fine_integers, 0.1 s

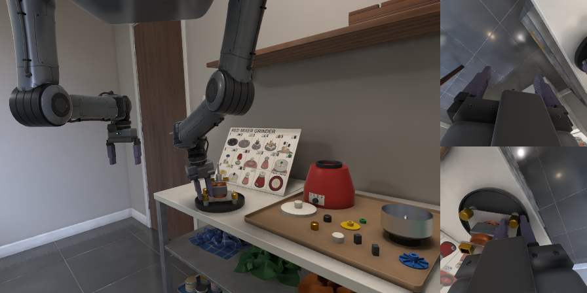R 355 -65 57, 8 -12 -99, -38 91 -14, 29. L 381 234 189, 0 0 -100, -15 -99 0, 94. Base. Camera -559 -178 365, 99 5 -14, 5 -100 -5
35550,-6466,5714,-6030,30251,-2113,2928,38092,23374,18882,31312,-2414,-31,9400,0,0,0

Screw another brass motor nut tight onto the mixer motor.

35513,-6270,6614,-6160,30219,-2109,2928,38097,23367,18881,31312,-2414,-31,9400,0,-3,0
